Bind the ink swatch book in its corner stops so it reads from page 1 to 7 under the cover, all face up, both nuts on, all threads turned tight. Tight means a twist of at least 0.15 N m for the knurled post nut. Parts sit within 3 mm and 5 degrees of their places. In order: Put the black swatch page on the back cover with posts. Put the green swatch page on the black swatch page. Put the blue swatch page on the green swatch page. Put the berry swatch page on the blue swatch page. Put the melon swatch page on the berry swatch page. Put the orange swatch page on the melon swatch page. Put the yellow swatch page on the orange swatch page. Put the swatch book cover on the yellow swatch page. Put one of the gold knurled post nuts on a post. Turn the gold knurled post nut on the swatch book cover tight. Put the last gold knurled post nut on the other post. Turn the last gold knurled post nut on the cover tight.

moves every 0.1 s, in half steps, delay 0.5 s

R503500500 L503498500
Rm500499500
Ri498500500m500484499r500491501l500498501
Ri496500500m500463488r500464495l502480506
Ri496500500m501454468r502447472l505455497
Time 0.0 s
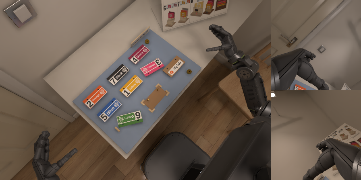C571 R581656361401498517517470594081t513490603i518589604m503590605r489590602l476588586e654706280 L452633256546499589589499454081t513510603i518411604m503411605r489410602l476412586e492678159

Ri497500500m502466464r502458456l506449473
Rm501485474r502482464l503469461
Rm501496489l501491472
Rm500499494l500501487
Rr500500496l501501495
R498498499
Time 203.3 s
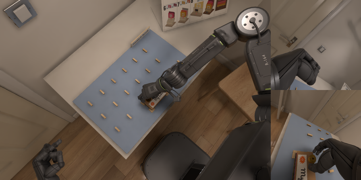C571 R521704311501600500404501473034t512516604i520562605m506563606r492534553l482533548e598620349 L452633256546499589589499454000t518463567i515460605m505463563r492466556l481468550e492675157

R508500499499382502500
R507502498497370500500e429552481
R504504498497372500500t500504500i500497500m500496500l500499500
R504506498497394500500t500505500i500495500m500494500e418512469
R503508500499422502500t500505500i500495500m500494500
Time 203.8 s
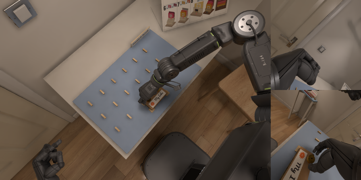C571 R521704311501600501427501432034t512516604i520562605m506563606r492534555l481534549e599629351 L452633256546499589589499454000t518463567i515460605m505463563r492466556l481468550e492675157

R504508501502456501500t500504500i500495500m500494500
Rt500504500i500495500m500495500
Rt500504500i500499500m500499500
Rt500503499i499498499m500498499
R503500500500500500500t501509498i499496499m499495498r500500498l500501499
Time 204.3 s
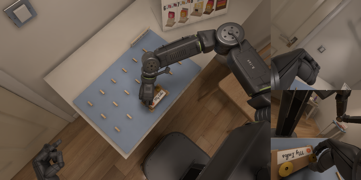C571 R522705311500600499501499400028t513519604i520559605m506559606r492534555l482533550e588640348 L452633256546499589589499454000t518463567i515460605m505463563r492466556l481468550e492675157

R503500500t501514496i499492498m499492497l501500498
R503500500500518500500t501515496i499492498m499492497r500500497l501500498
R503498500500546500500t501516495i499491498m500491497l501500498
R503498500500578500500t501513496i499492498m500493498r500500498l501500498e553490523
R501498498500600500500t502512497i499493498m500494498r500500498l500500498
R500498500500614500500t503513496r500500498l500500498e570466524 Le499502502
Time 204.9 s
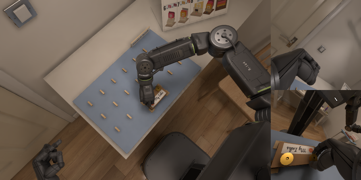C571 R522706311500600500521500402019t513523604i520555605m505554605r492534555l482533549e583640346 L452633256546499589589499454000t518463567i515460605m505463563r492466556l481468550e492675157

R500498500500620500500t503515495i499493498m500493497r500500498l500500498
R500498500500614503500t503517495i498492498m500492497r500500498
R500498500500602503500t503517494i498491497r500501498l500501499e521430499
R500498500499590502500l500501499e506424492
R501498498497584500500r500501499e502454494
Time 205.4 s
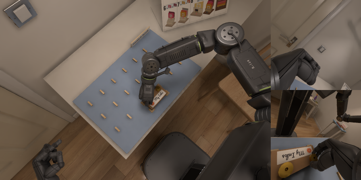C571 R522706311501600500486500401017t511524604i520554605m505552605r492534551l483533546e590639349 L452633256546499589589499454000t518463567i515460605m505463563r492466556l481468550e492675157

R502498497497582500500e516510505
R502498497499584502500
R503500500500594503500r499501499l500501499
R502500501500608503500
R502500501500618503500e473562499
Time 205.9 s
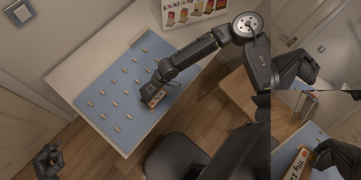C571 R521706311501600502421502438016t512524604i520554605m505552605r492534549l482534544e599627351 L452633256546499589589499454000t518463567i515460605m505463563r492466556l481468550e492675158

R503500500500624503500e439542484
R503500500500616503500e420512476
R501502498502602501500e406482468
R501500498502572501500e422472470
R501500498503542500500
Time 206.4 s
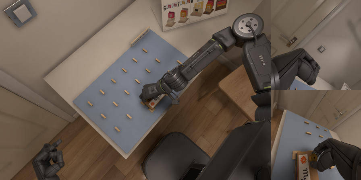C571 R522706311502600500400502495016t511524604i520554605m505552605r491535547l482535543e602633352 L452633256546499589589499454000t518463567i515460605m505463563r492466556l481468550e492675158

R503500500t506517495
hold
hold
hold
R501500498t503512497i499494499m500495498e496490499
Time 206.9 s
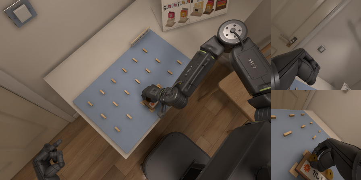C571 R522706311500600499424500565016t511524604i520553605m505552605r491536547l482535543e588635348 L452633256546499589589499454000t518463567i515460605m505463563r492466556l481468550e492676158

R501498498501496498500t501503500i500499500m500499500e492484494
R501494498501484498500t500499500i500501500m500501500e501468498
R501490498501464498500t500499500i500501500m500501500
R502488501500432497500t500498500i500502500m500502500
R502490501498400499500t500498500i500502500m500502500
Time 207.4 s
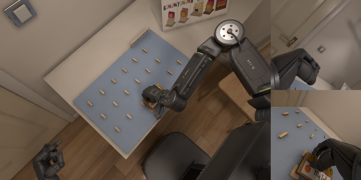C571 R522706311499600500429500571016t512524604i520553605m505552605r491536547l482535543e586634347 L452633256546499589589499454000t518463567i515460605m505463563r492466556l481468550e492675158

R500492503500378500500t501494500i500506500m500508499r500500501l500500501
R502496504500372500500r500499504l501498502e563468513
R500496503499390502500t501497500m500505500r500499503l500498504e533466503
R499494502498412503500i500502500m500501500r500499505l500499503
R498494499498430503500e480440480
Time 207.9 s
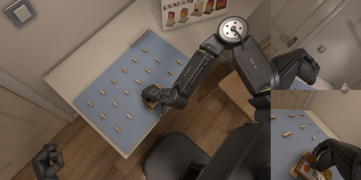C571 R522705311500600500418500558021t511521604i520555605m505555606r491536547l482535543e588629348 L452633256546499589589499454000t518463567i515460605m505463563r492466556l481468550e492675157

R499496502499438502500r500499504l501500501e468440476
R497498500502438501500r500500502l501500501e485490493
R497496500502432501500l500500501e512562517
R501498498499424502500r500500501l500500501
R507498498497414500500l500500501
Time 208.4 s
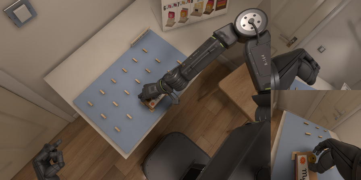C571 R522704311501600500402501482033t512516604i520562606m505562605r491534551l482533546e599623350 L452633256546499589589499454000t518463567i515460605m505463563r492466556l481468550e492675157

R510500500497396500500l500500501
R508500499497380500500l500500501
R506502499497370500500e429556481
R503504500497374500500t500504500i500495500m500496500l501500501e416530471
R503508500499396502500t500505500i500494500m500495500
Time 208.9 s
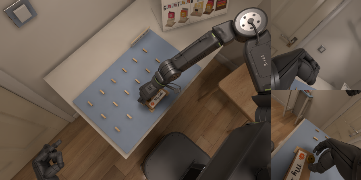C571 R521704311501600501420502440033t512516604i520562606m505562605r491534555l482533548e598624350 L452633256546499589589499454000t518463567i515460605m505463563r492466556l481468550e492675157

R504508498499426502500t500505500i500494500m500495500
R506508499500458500500t500504500i500494500m500495500
Rt500504500i500499500m500495500
Rt500504500
R502500501t500503499i499496499m500498499
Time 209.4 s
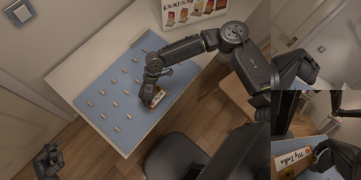C571 R522705311501600500488500401032t512517604i520561606m505561605r491534556l482533549e590639349 L452633256546499589589499454000t518463567i515460605m505463563r492466556l481468550e492675157

Rt501510497i499492498m500495497r500500498l500500499
Rt502516495i499490497m500492496l500500498
R502500501502522501500t501513496i499493498m500493497r500500497
R502498501502550501500t501510497m500494498l501500498e533490516
R500498500502582501500r500500498l501501498
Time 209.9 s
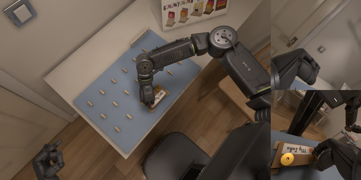C571 R522706311500600499521499402020t513523605i520556606m505555606r491534556l482533550e583641346 L452633256546499589589499454000t518463567i515460605m505463563r492466556l481468550e492675157

R500498500500602500500t501512497r500500498e569476528
R500498500499616502500t501514496i499492498m500493498r500500498l500500498
R500498500499622502500t501516495i499491497m500492497r500500498l500500498e561446516
R498498499499614502500i498491497r500500498
R498498499499600502500r500501498l500500498e521426499
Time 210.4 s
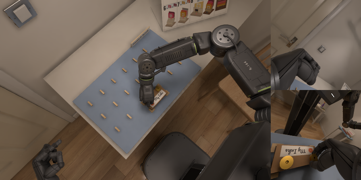C571 R522706311500600500506500400017t513524604i520553605m505554605r491534553l482533547e585641347 L452633256546499589589499454000t518463567i515460605m505463563r492466556l481468550e492675157

R500498500499588502500r500501498l500501499e502434491
R502498497499584502500e510462497
R502500497499584502500e518518506
R503500500499588502500
R502500501500598503500t502516495r500501499l500500499
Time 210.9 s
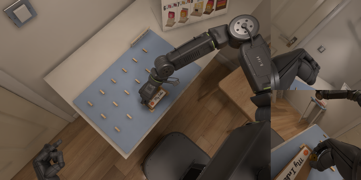C571 R521706311501600501433502426017t513524604i521553605m505554605r492533550l482534544e598632351 L452633256546499589589499454000t518463567i515460605m505463563r492466556l481468550e492675158

R502500504500612503500
R502500501500620503500e465556496
R502500501500624503500e435534483
R503500500502612504500e417502477
R504500498502596501500t504516495r500501499e410480469
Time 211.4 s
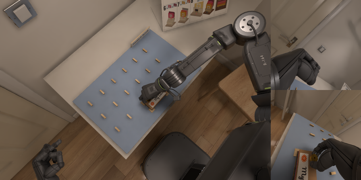C571 R522706311502600500403502476017t511524604i520553605m505554605r492534548l482535543e601628351 L452633256546499589589499454000t518463567i515460605m505463563r492466556l481468550e492675158

R504500498502566501500e431470475
hold
hold
hold
hold
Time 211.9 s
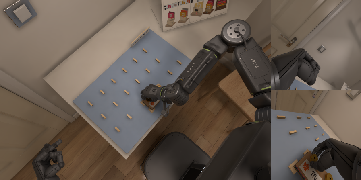C571 R522706311500600499415501553017t511524604i520553605m505554605r492535547l482535542e594638350 L452633256546499589589499454000t518463567i515460605m505463563r492466556l481468550e492675157

hold
Rt502509498i499495499m500496499
R503498500501498498500t500501500i500499500m500499500e494488495
R503492500501484498500t500499500i500501500m500501500e503466500
R502488501500466500500t500499500i500501500m500501500e519462505
